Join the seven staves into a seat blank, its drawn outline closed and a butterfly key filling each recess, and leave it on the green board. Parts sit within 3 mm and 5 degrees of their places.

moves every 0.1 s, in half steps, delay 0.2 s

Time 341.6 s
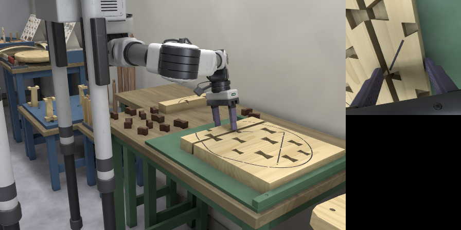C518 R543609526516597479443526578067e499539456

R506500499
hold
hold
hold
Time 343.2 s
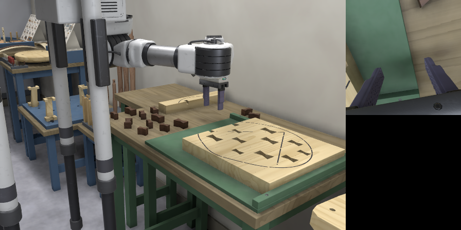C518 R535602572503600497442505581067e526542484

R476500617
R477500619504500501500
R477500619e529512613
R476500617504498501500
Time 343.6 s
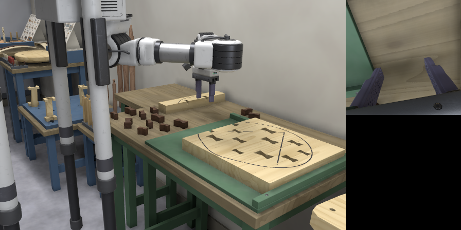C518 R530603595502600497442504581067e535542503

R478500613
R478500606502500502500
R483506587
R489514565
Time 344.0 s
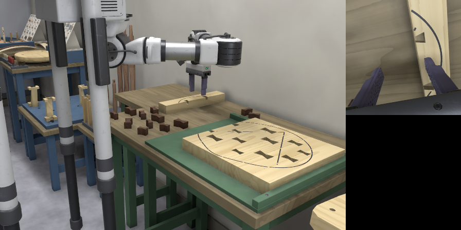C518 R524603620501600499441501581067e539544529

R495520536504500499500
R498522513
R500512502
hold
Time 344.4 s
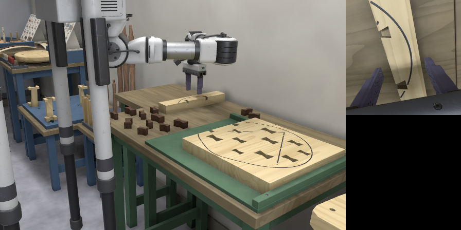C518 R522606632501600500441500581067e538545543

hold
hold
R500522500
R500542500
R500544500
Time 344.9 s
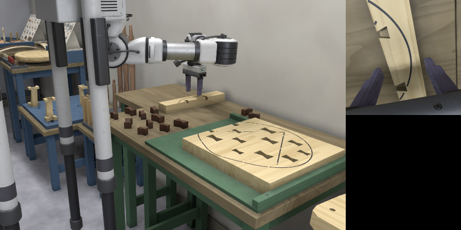C518 R522607633501600501441500581067e538546543

R500534502500500500460
R500520500500500500460
R500506500500500500460
hold
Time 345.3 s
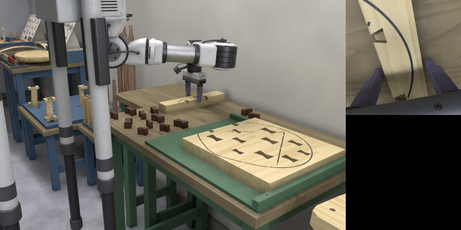C518 R521616633501600501441500581067e538550544

R502500500500500500460
R502500500500500500490
R500494500500500500490
R500466500500500500490
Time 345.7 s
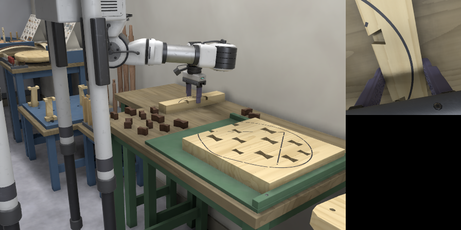C518 R522616633501600501441500581058e538550544

R501432496e503474493
R503410473
R504412446
R507444413
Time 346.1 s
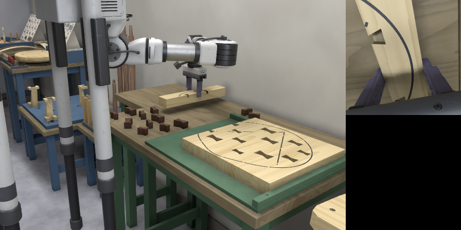C518 R522604630501600501441500581058e538545541

R510480386
R511498373
R511500371
R509500372498500500500
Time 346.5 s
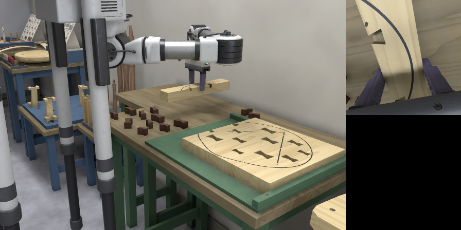C518 R524597611501600501441500581058e539541525

R509500372e456508370
R511500371e442510373
R511500371
R509498372
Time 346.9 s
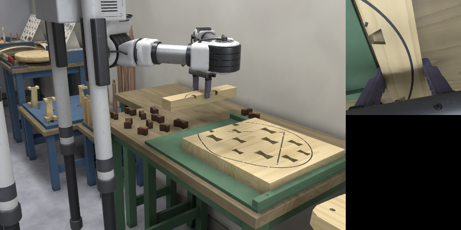C518 R527597583501600501441500581058e532542496

R510498374
R510502378
R510510388
R507532421
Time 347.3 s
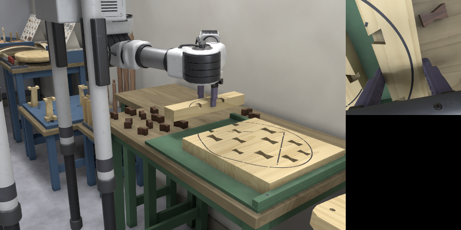C518 R529597555501600501441500581058e514543469

R504552456
R503548483
R501530494
R500512498
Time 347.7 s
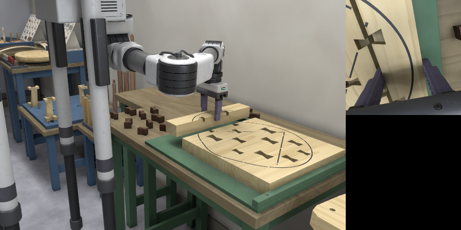C518 R531605540501600500441500581058e499547456

R500502500
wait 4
R498498500
hold
hold
hold
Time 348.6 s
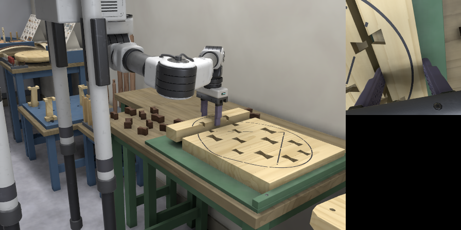C518 R531608540501600500441500581058e498549456

R506516501e503516504
R513532504
R511526506
R509510506500500500510
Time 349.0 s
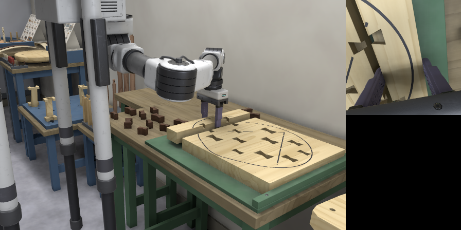C518 R531611540501600500441500581058e498550456

R505502503500500500509
hold
hold
R500498500500500498500
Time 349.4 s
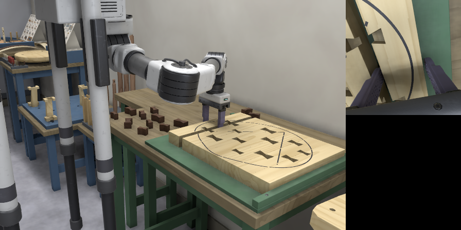C518 R533613541501600500441500581068e500552457

R498492500488500490500
R498486498476500484500
R496484499472500481500
R497484496474500481500
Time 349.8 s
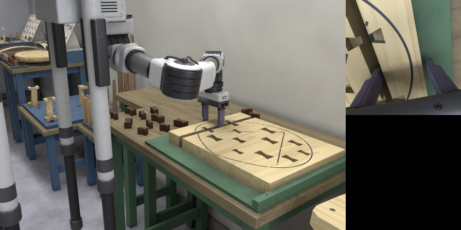C518 R533612541507599491442511580067e504548460

R504490491484500489500
R512496487
R517498482e490502490
R517500482
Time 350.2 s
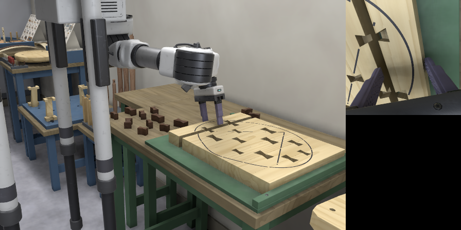C518 R533609540516596479443526578067e509543464

R514500489
R511500494500502498500
R507500496
hold
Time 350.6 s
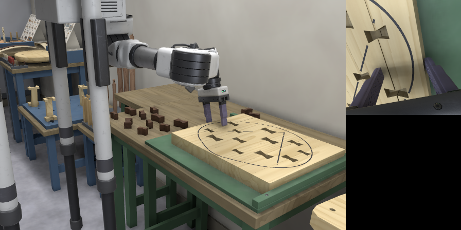C518 R536609537516596479444526578068e507542462

hold
R499486504509500506500
R498472511519504513497
R507468523523522512500
R521470533520544508500
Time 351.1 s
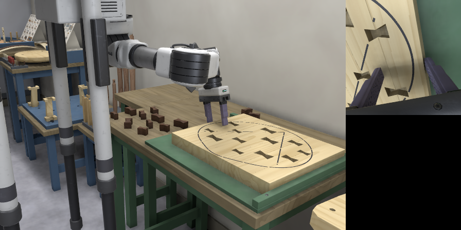C518 R537608537514597482443523579067e506543461

R534482540513560502500e532518526
R542494545508572498500
R544500548505576497500
R546500546505576497497
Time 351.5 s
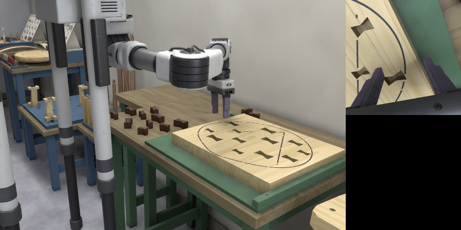C518 R541602544505600493468508594065e508545463

R546500546505578497500
R546500546504578497500e540512547
R544500546504576497500e538512549
R544500546504576497497e534512546
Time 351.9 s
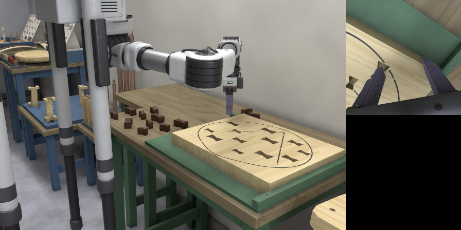C518 R550602554504600495526504596062e517547472

R546500546504576497500
R546500546504578497500
R544500546504578497500
R544500548504576497497
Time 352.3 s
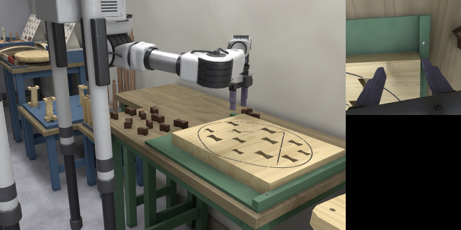C518 R561602566502600496580500560059e527549486

R546500548504576499500
R546500546504576499500e522508551
R543500544502576500500e521510553
R541504543502572500500
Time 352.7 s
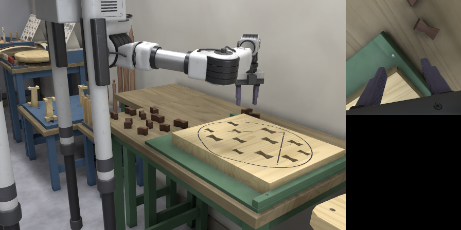C518 R570602575501600498599499513056e531550495

R533520534502558500500
R523536524502540498497
R513538514500522498497
R505528505500508500497
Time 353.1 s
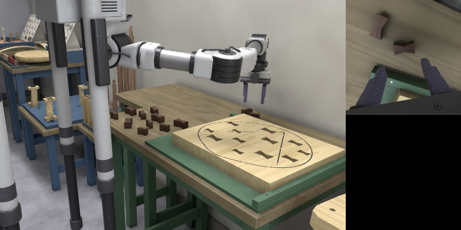C518 R579604584500600499592499462056e535552506

R502514502502502500497
R500504500
hold
hold
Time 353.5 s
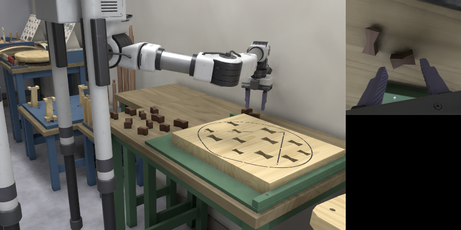C518 R580610586501600499588499452053e535555508

hold
hold
R500518498500498500500
R500534498
R500536500500498500500
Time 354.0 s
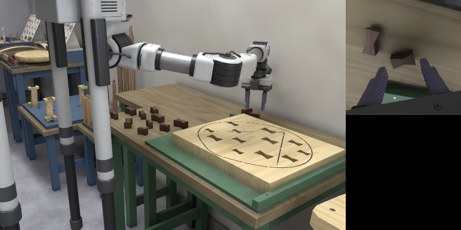C518 R580611586501600499588499453053e535555508

R500528500500498500460
R500516500500500500460
R500504500500500500460
hold
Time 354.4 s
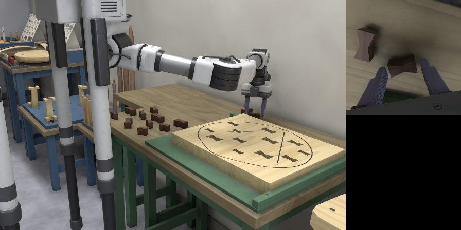C518 R580618585501600499589499454053e534558508

R500500500500500500460
R500500500500500500490
R500496500500500500490
R500468500500500500490
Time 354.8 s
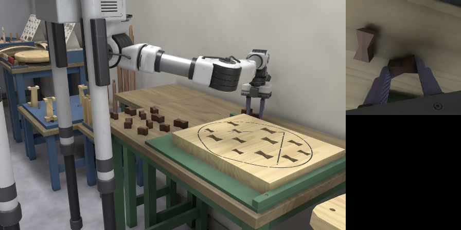C518 R580618585501600499589499454041e534558508

R500438498
R498416482500502500500
R498412462500504500500e493464467
R495442425498508500500e480482439
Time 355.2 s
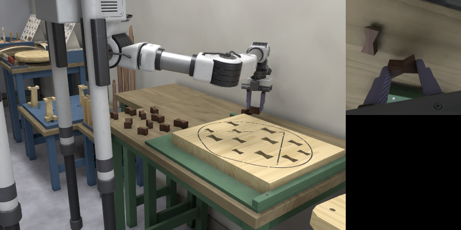C518 R580609585501600499589499454041e535555507

R495482393498512500500
R495500381500514502500
R492502379500514502500
R492500379498514500500
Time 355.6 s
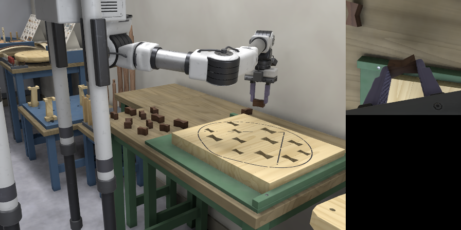C518 R580599567502600499585498447041e531550495

R494500379498514500500
R495500381500514502500
R493500381500514502500
R495500381500514500500
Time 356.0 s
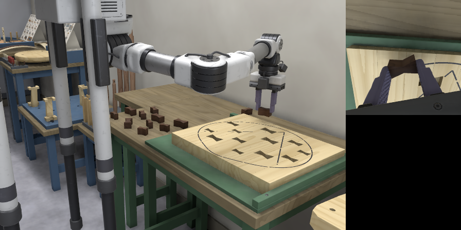C518 R578599540501600499579499439041e520551476

R494500379498514500500e441508449
R494500379498514500500e442508454
R495500381500514500500
R495500381500512500500
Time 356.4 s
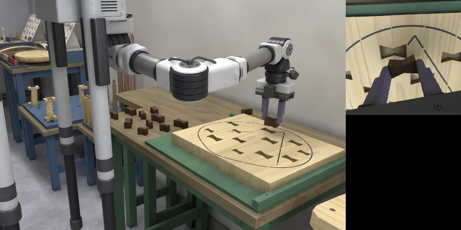C518 R577599513500600499572499431041e507552462

R495500381500512500500
R493500385498514500500
R495500391498514498500
R496500409500510498500
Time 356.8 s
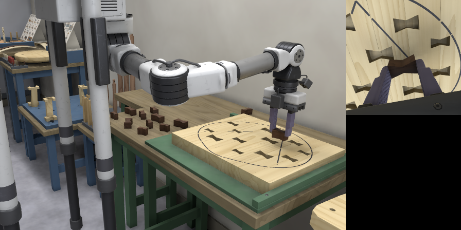C518 R576599487500600499565499424041e495552454

R498502429500508500500
R500508457
R498514480
R498512492
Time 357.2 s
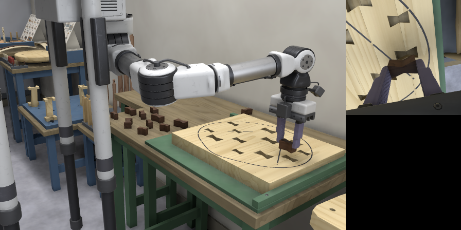C518 R575599469500600499559499419041e488551450

hold
hold
R500500502
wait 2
R507506507500502500500
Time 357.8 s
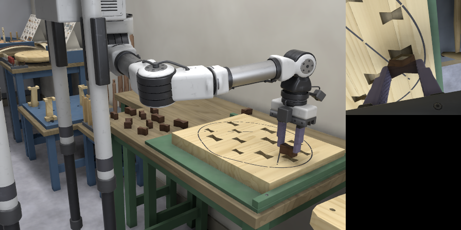C518 R575601467500600499559499419041e487551450

R513514512
R512516510
R507514505
R502514502
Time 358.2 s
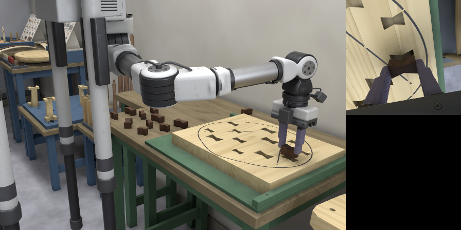C518 R577603469500600498558499419041e489552450

R500514500
R500518500
R500522500
R500514500
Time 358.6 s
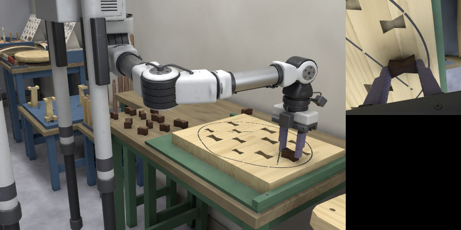C518 R577606469500600499558499419041e489553451

hold
hold
R500502500500500500510
R500502500500500500508
hold
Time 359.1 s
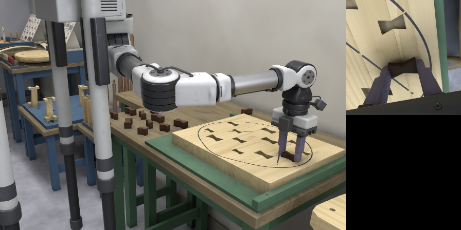C518 R577608469500600499558499419041e489555451

hold
R500492500
R500480500
R502472518500494500500
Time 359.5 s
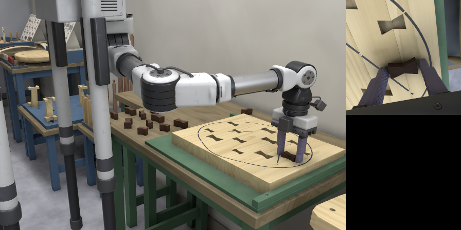C518 R577608469500600499558499419050e489555451

R500470551500482500500
R500478584500472500500e520500510
R499490606500466500500
R499500618500462500500
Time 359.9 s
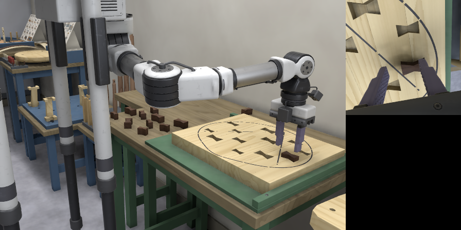C518 R577603477500600499565499424049e490552451

R500502620500460500500
R500500620502460500500
R500500620502460500500
R499500618500460500503
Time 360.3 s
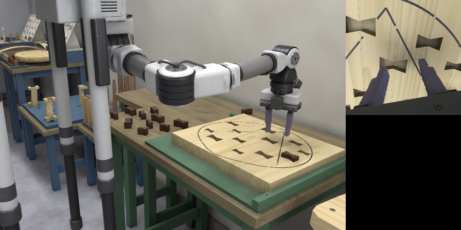C518 R577602502501600499584498446049e498553456

R499500618500460500500
R500500620500460500500e560500555
R501500620500460500500e562502563
R501500620500460500500e558500566
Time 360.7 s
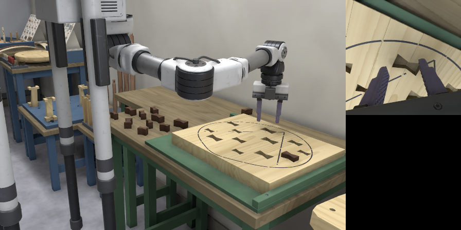C518 R577602529501600499597498474051e510552465

R500500620500460500500e558500574
R500500620500460500500e554498579
R501500618502460500500e551494584
R499500618502460500500
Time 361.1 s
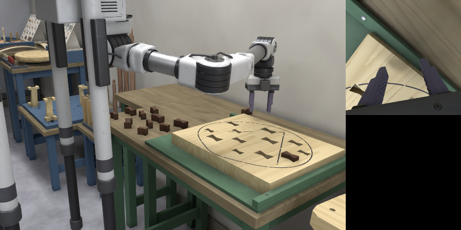C518 R577602556501600499600499505052e523552480

R500500620500460500500
R501502618500462500500
R500504612500464500500
R500512592502470500500
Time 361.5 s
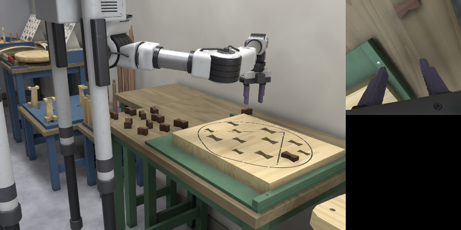C518 R576602582501600499594499535052e533550500

R501530565502478500500
R502538538502486498500
R499532516
R499520504
